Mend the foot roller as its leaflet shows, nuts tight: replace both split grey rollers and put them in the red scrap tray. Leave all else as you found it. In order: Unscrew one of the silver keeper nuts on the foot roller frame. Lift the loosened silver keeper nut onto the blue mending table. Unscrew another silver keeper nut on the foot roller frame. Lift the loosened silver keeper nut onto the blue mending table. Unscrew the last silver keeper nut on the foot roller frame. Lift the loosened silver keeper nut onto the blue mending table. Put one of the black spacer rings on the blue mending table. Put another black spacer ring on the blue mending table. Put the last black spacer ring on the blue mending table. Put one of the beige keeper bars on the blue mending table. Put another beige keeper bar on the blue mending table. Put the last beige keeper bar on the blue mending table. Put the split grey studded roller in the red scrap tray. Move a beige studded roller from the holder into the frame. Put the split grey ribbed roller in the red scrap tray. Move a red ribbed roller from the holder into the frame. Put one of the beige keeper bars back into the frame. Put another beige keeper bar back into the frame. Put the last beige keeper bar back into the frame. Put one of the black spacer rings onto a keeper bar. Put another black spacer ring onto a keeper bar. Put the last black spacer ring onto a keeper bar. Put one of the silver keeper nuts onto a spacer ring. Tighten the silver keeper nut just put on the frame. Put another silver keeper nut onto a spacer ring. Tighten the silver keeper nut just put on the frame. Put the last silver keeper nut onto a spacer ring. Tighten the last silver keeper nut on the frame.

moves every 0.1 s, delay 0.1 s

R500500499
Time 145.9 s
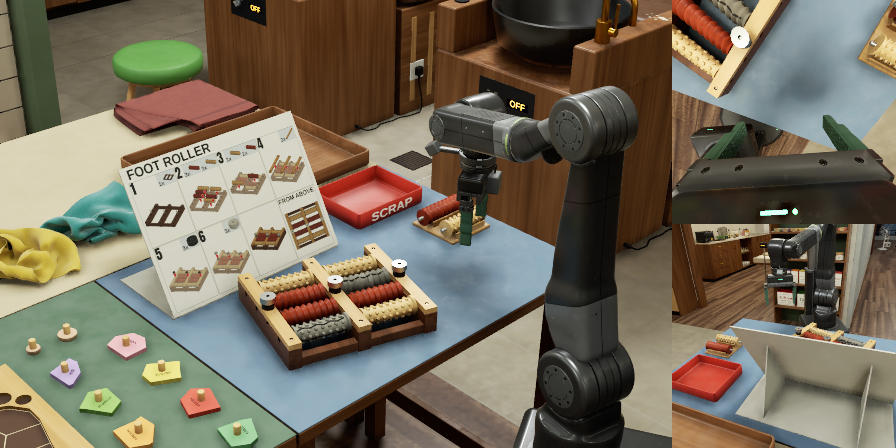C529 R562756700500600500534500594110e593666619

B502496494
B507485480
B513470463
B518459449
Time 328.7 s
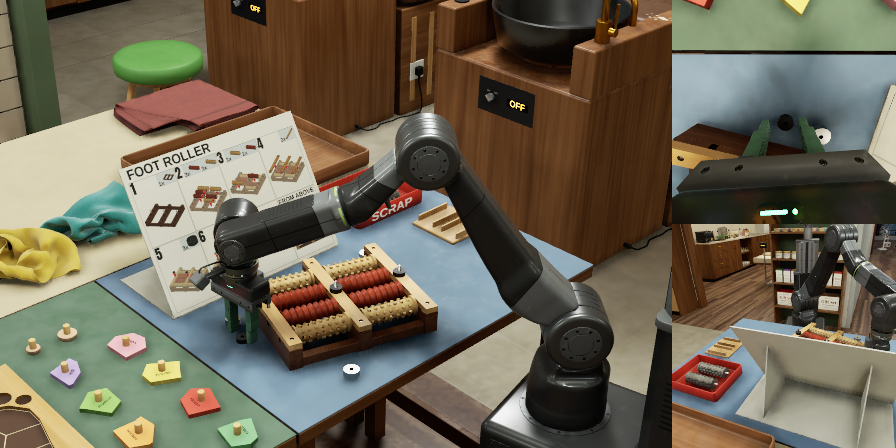C529 R454791662500600500427500568040e534689645

hold
hold
hold
hold
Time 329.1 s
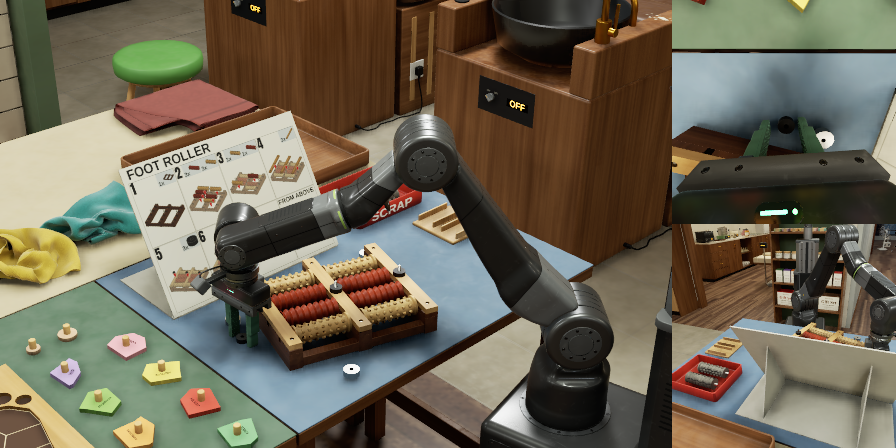C529 R454792662500600500427500568022e534689645

hold
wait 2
R501493501
R501486501500503500500
R502478500500517500500
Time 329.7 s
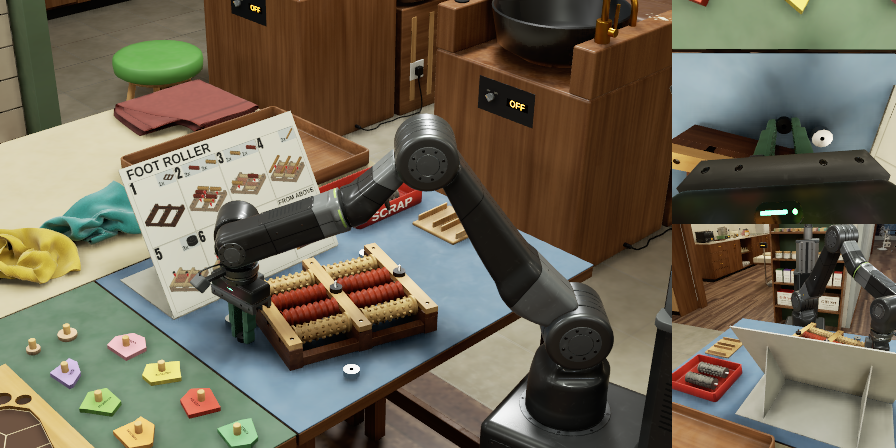C529 R454790662500600500428500569021e535689645

R502473500500534500500
R504471502500547500500
R506472503500554500500
R509472505500556500500
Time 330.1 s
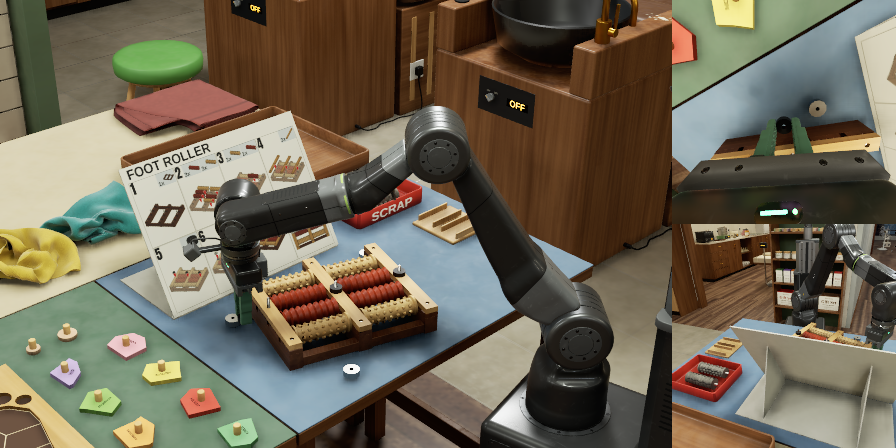C529 R455778663500600500486500599021e540685645

R512474506500557500500
R516478509500558500500
R519485510500556500500
R519498510499550500500
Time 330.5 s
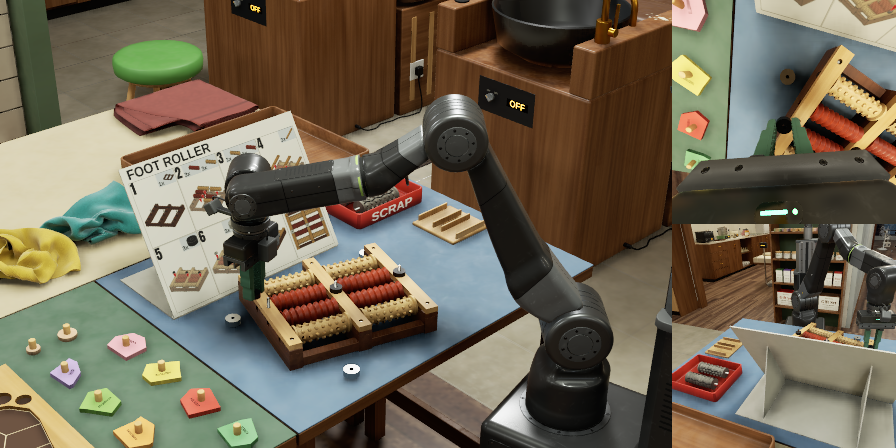C529 R462769666500600500567500574021e548680647

R516508509499542500500
R510508505500524500500
R504502501
R501499500500501500500
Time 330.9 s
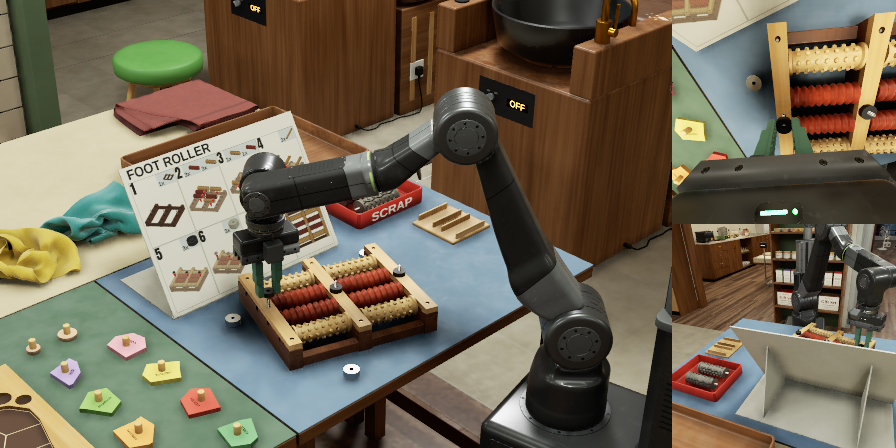C529 R466771669500600500590500543021e550679648

hold
hold
R501501500
R501504500
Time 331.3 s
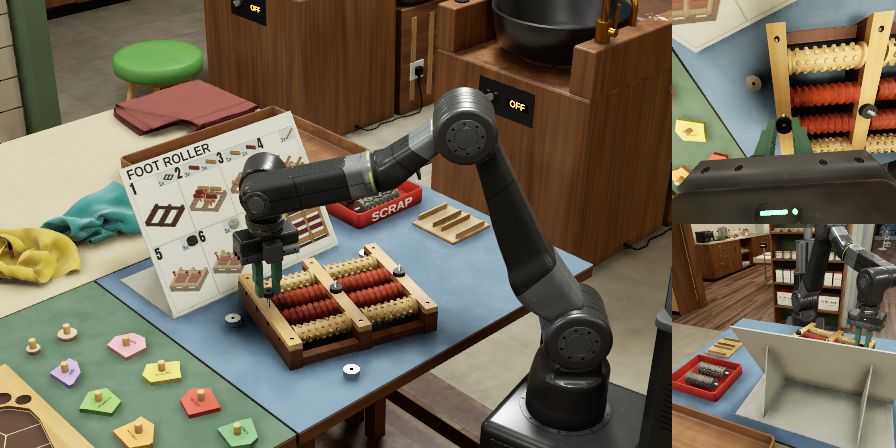C529 R466772669500600500591500542021e549679648

R501507500
R501509500
R502512500
R502513500
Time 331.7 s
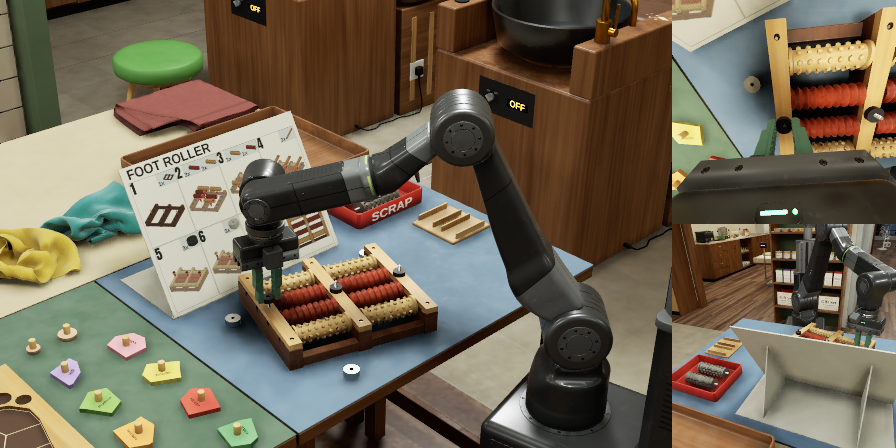C529 R466776669500600500591500542021e548680648

R501508500
hold
hold
R501500500500500500514
hold
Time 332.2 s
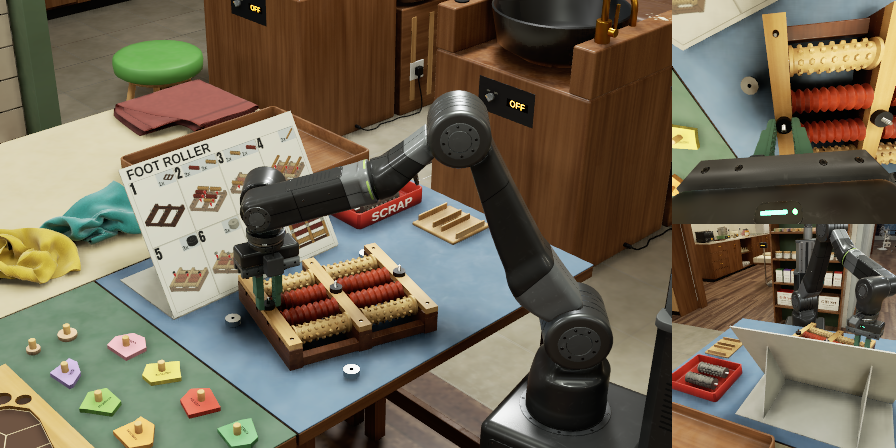C529 R466778669500600500591500542021e547680648

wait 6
R502499500
hold
hold
hold
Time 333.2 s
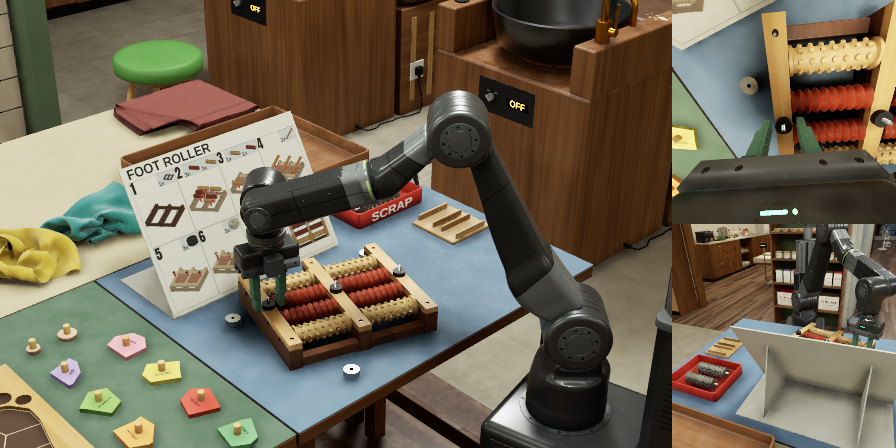C529 R466778669500600500591500542035e547680648

R501493500
R501487500
R501481500
R499478501500497500505
R485477506500480500500
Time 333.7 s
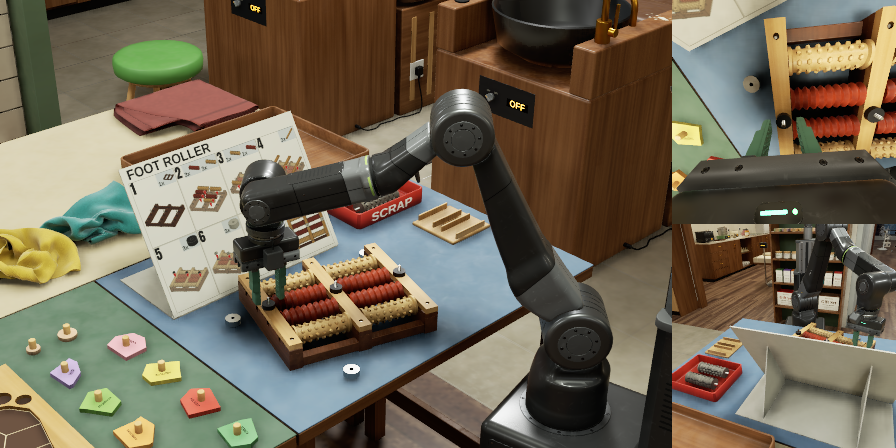C529 R466772669500600500590500543035e549679648

R470482512500461500500
R463509514500450500500
R465536514500445500500
R477546509500447500500
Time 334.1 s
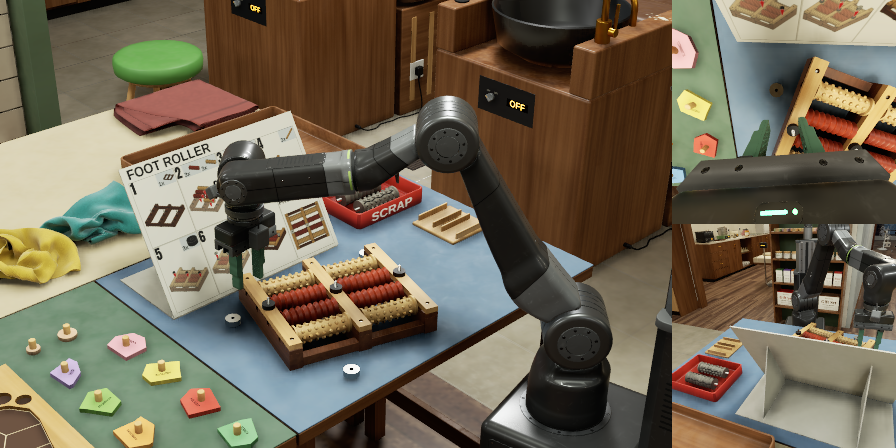C529 R453772673500600500549500587040e536688651

R491540504500454501500
R499523501500472501500
R501507501
hold
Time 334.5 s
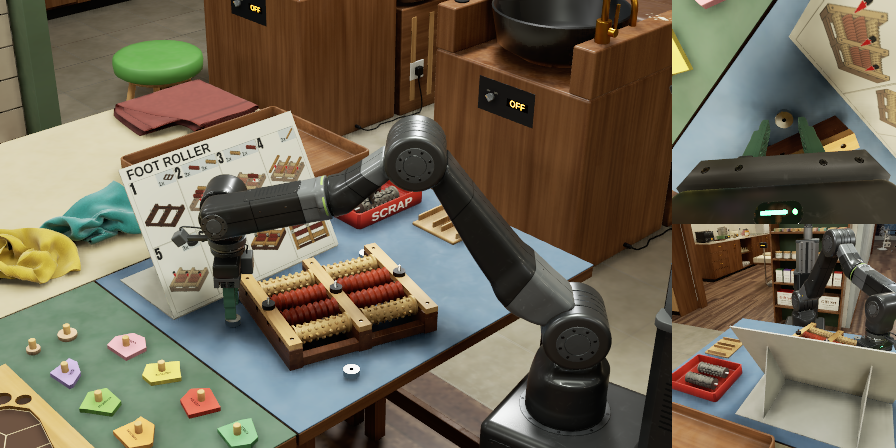C529 R448786675501600500496500600040e530693651

R501499500
R501501500
R502509500
R503516500500501501500
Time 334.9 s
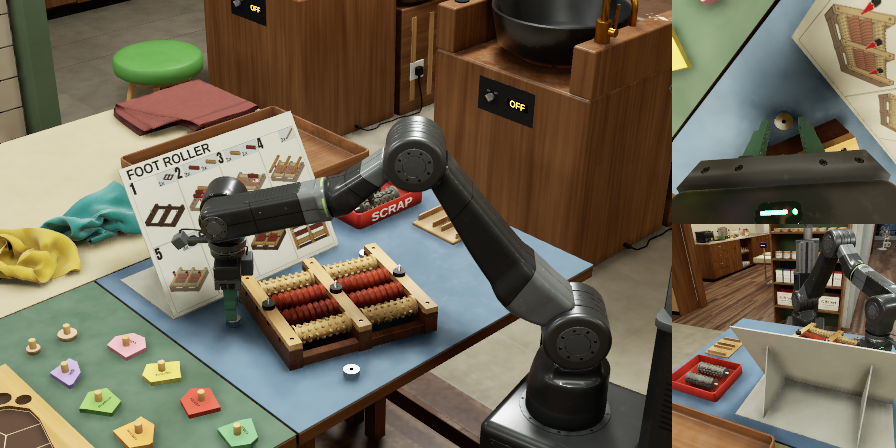C529 R448787675500600500496500600040e530693651

R503514500
R502508500500501500477
R501504500
hold
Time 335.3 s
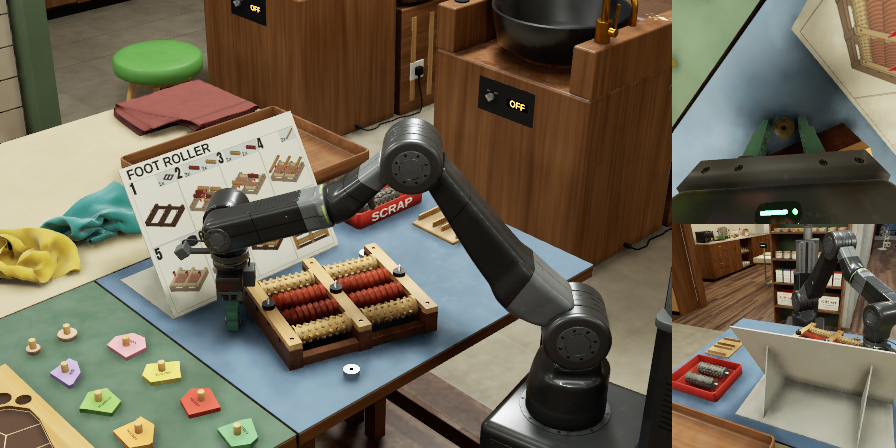C529 R448793675500600500498500600040e529694652

hold
hold
hold
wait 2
R501493501
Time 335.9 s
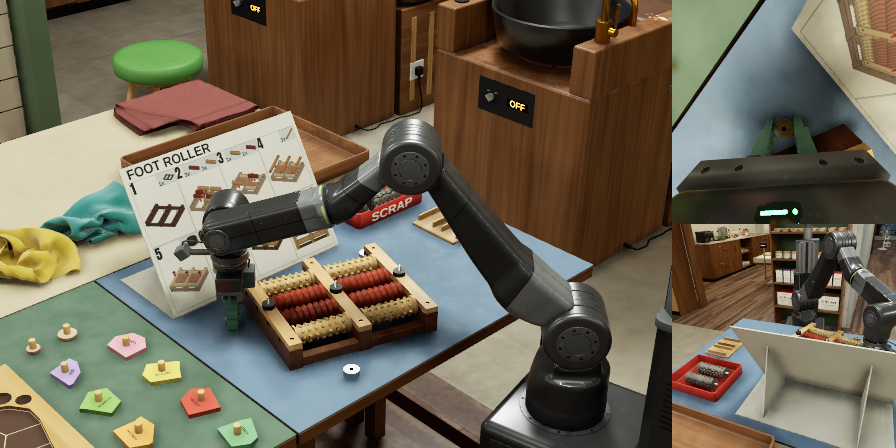C529 R448793675500600500498500600027e529694652

R501486501500497500500
R502480500500484500500
R503478499500469500500
R503477499500455501500
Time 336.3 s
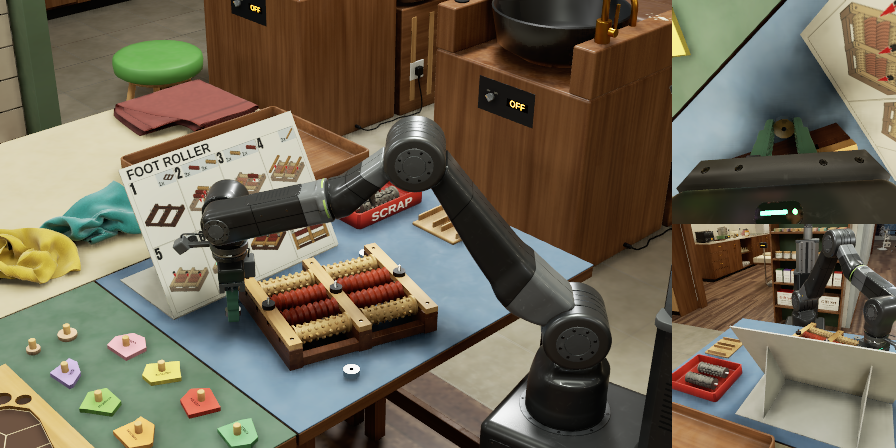C529 R449785675500600500473500596027e531692651

R505477499500447500500
R507477498500444500500
R509478497500443500500
R512480496500442500500
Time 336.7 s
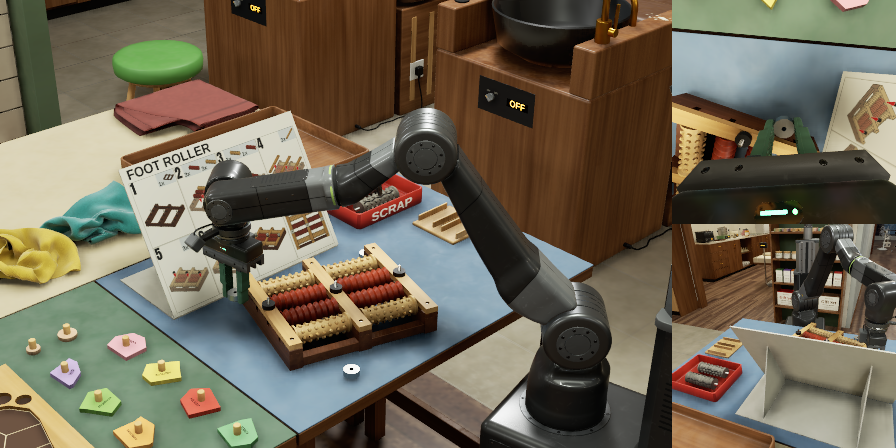C529 R451776674500600500410500544027e536688651

R514482495500442500500
R516485494500443500500
R518487494500443500500
R520492493500443500500
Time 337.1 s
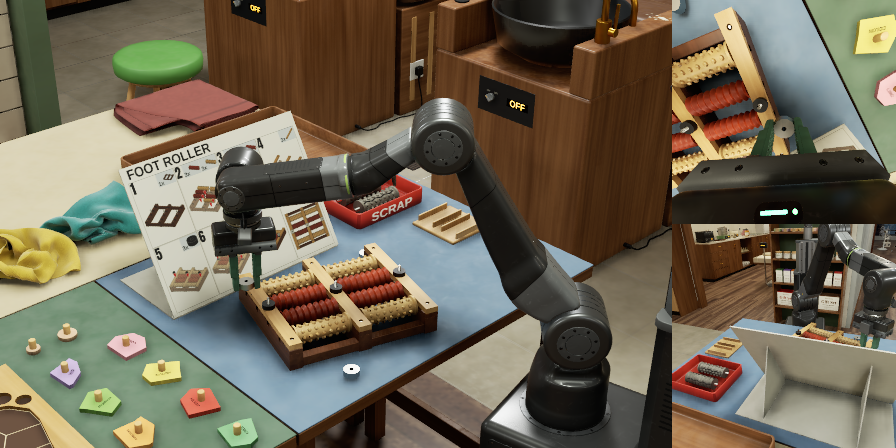C529 R458769672500600500409500458027e543683649

R521497493500444500500
R519504494500451501500
R515509495500462500500
R509507497500478500500
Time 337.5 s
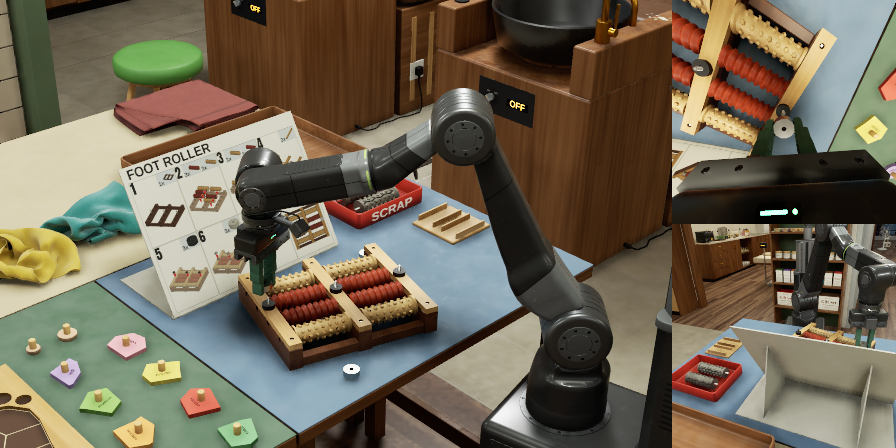C529 R465771669500600500461500408027e549679648

hold
hold
hold
R501501500500500500500
R501503500
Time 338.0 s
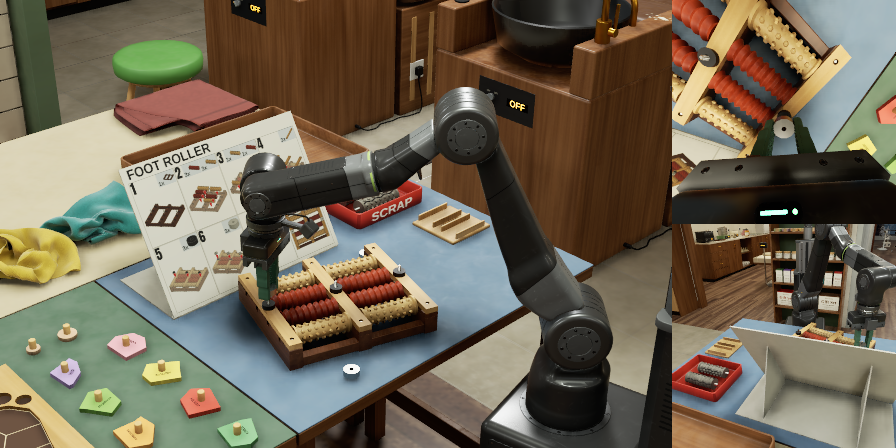C529 R466771669500600500467500406027e550679648

R501505500
R501506500
R501506500
R501506500
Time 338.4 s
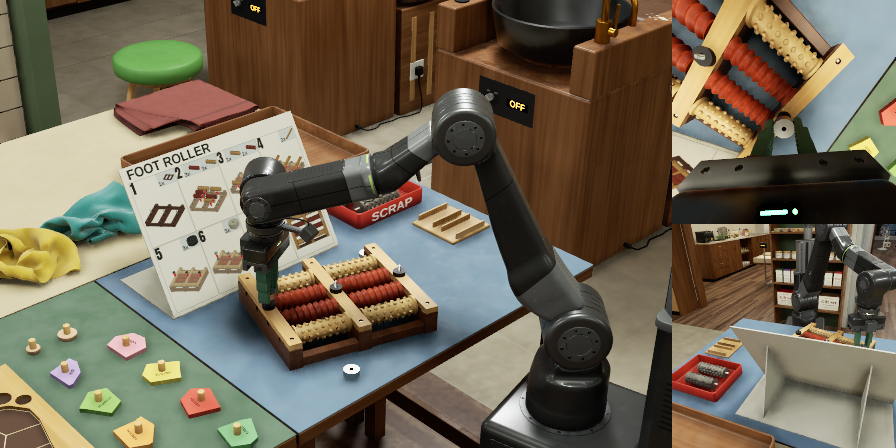C529 R466774669500600500467500406027e549679648

hold
hold
R502500500500522500500
R502500500500545500500
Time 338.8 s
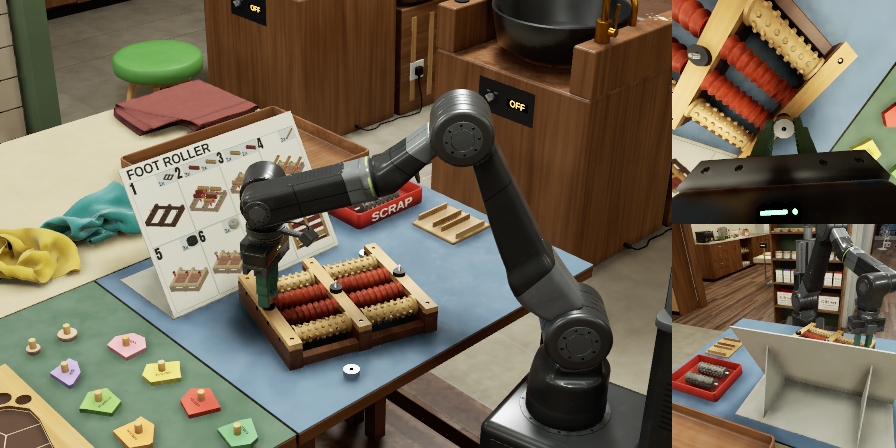C529 R466775669500600500463500407027e548680648

R502500500500553500500
R502500500500554500500
R502500500500554500500
R502500500500554500500
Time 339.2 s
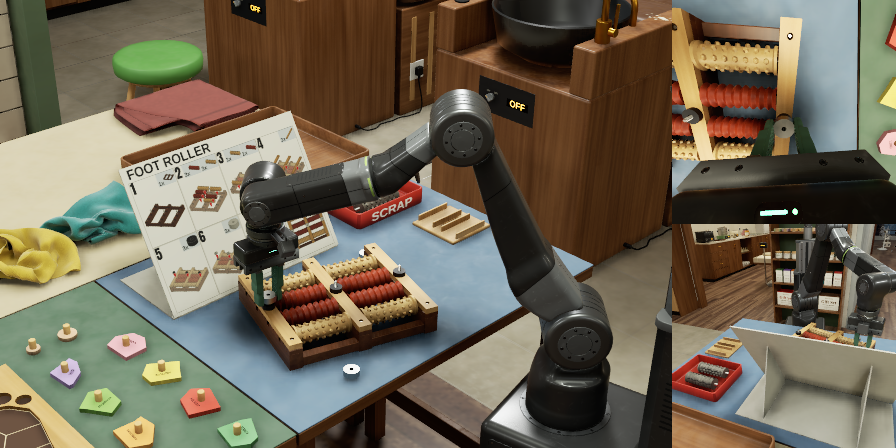C529 R466775669500600500407500463027e548680648

R502500500500554500500
R501500500500554500500
R501500500500553500500
R501500500500553501500
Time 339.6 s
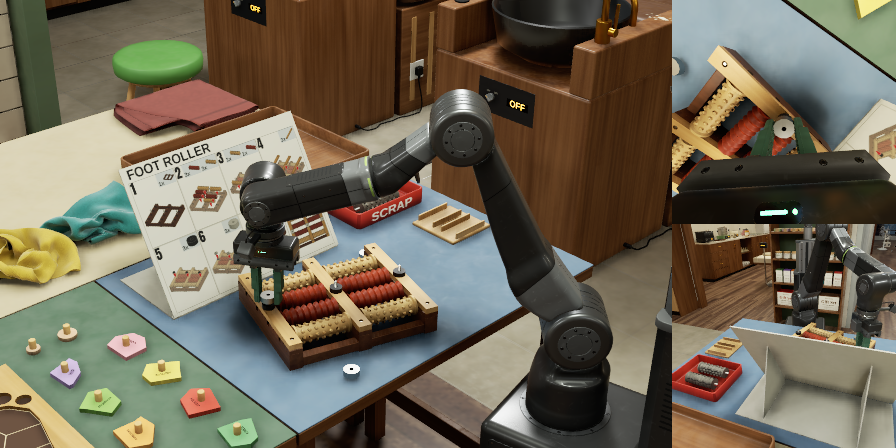C529 R466775669500600500410500543027e548680648

R501500500500554501500
R501500500500554500500
R501500500500554500500
R501500500500554501500
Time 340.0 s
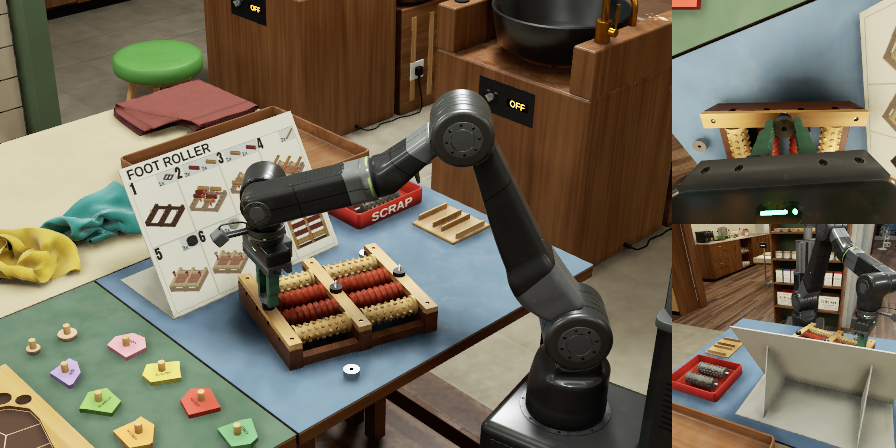C529 R466775669500600500471500596027e548680648

R501500501500553500500
R501500501500553500500
R501500501500554501500
R501500501500554500500
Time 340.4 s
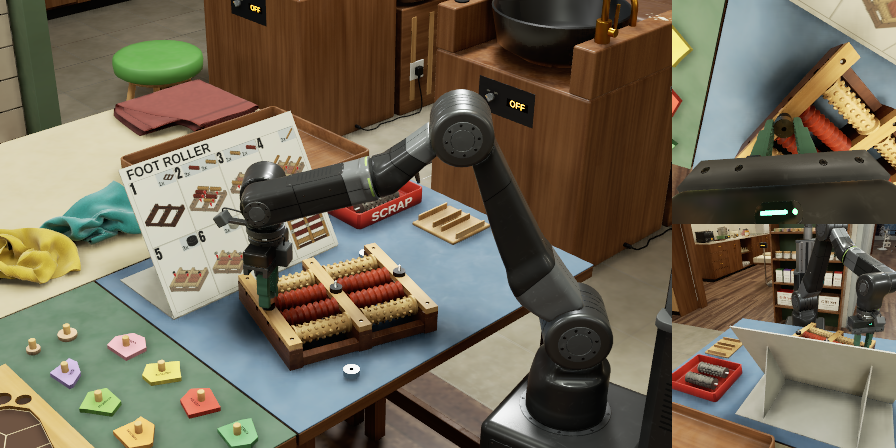C529 R466775668500600500550500587027e548680648

R501500501500554500500
R501500501500554500500
R501500501500554500500
R501500501500553500500
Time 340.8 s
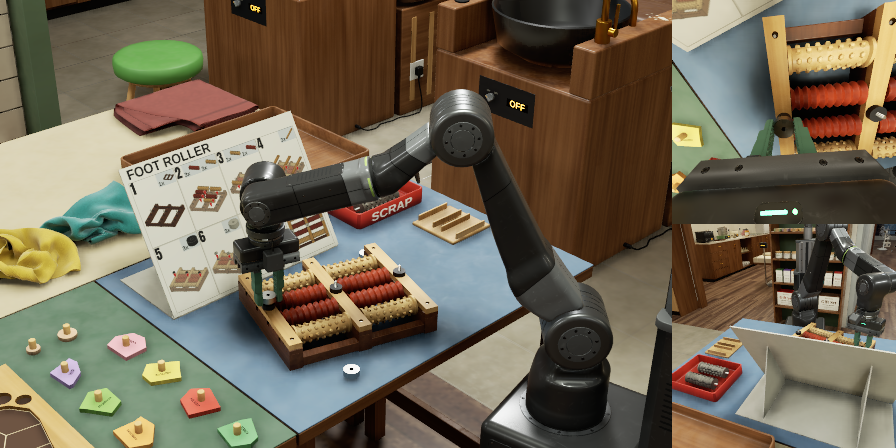C529 R466776668500600500598500521027e548680648

R501500501500553500500
R501500501500554500500
R502500501500554500500
R502500501500554500500
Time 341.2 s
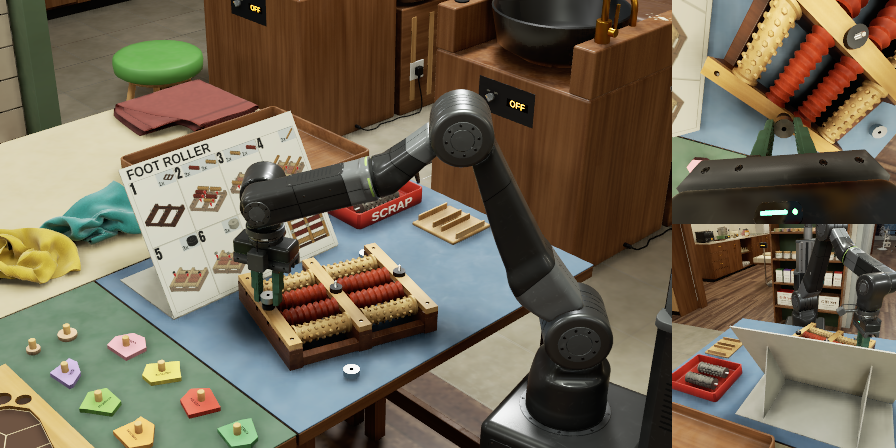C529 R466776668500600500582500443027e548680648

R502500501500554500500
R502501501500550500510
R502501501500530500500
R502501501500510500500
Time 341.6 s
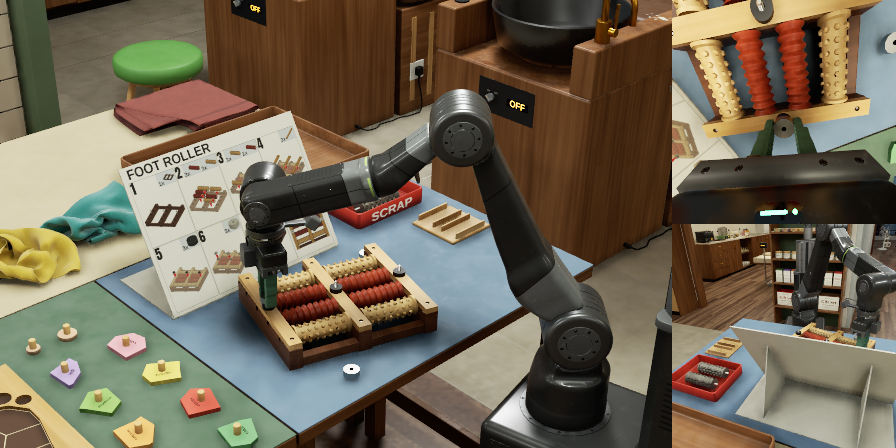C529 R466776669500600500521500402027e548680648

hold
hold
R501499500
R501498500500496500500
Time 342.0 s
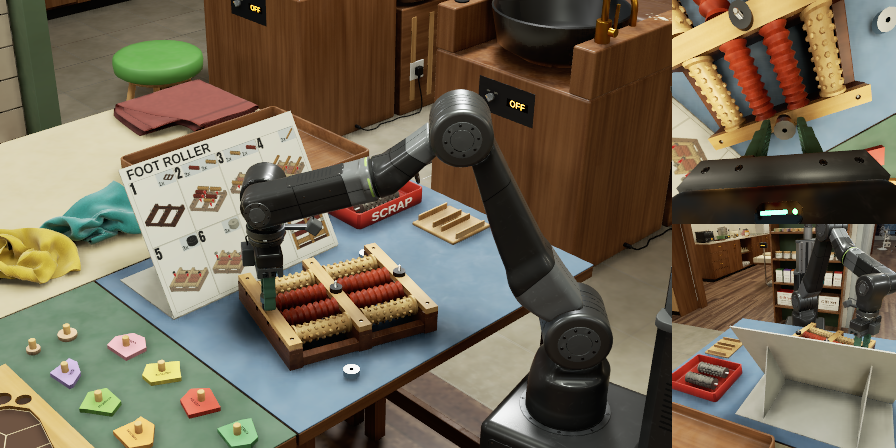C529 R466776669500600500517500401037e548680648

R501498500500477500500
R501498500500456500500
R501498500500446501500
R501499500500445501500
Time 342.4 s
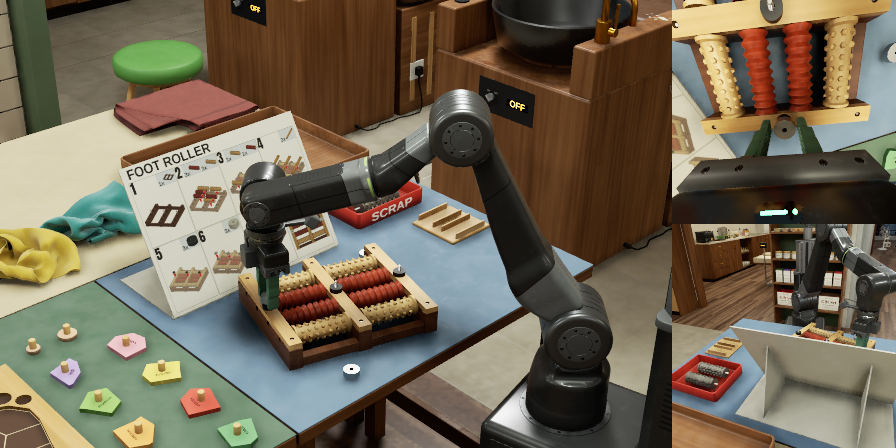C529 R466776669500600500559500419037e548680648

R502499500500445500500
R501499500500445500500
R501499500500445500500
R501499500500445500500
